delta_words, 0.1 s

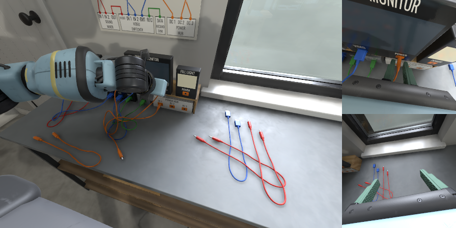R 431 166 154, 10 71 70, 99 1 -15, 110. L -47 316 430, 23 71 67, 95 0 -32, 21. Base. Head 17 46. Camera 430, 0 72 70, 100 0 0

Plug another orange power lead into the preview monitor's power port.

L right 0 open 8 B500500500
